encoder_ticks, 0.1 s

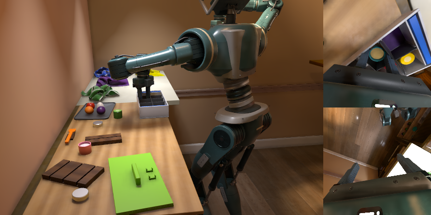R joints -1 121 29 125 -49 92 -136, 296 -293 1160, 0 0 -100, 0 100 0, 110. L joints 71 58 -82 120 -103 88 64, 384 227 897, 0 0 -100, 5 -100 0, 44. Torso joints 402. Base. Camera -722 1138 1332, 69 -65 -32, -69 -72 -2
2038,3422,2379,3469,1486,3097,502,110,2854,2706,1119,3410,879,3048,2776,44,402,0,0,2048

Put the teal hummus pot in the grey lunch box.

2037,3422,2379,3469,1486,3097,502,110,2853,2706,1119,3409,879,3048,2776,59,402,0,0,2048
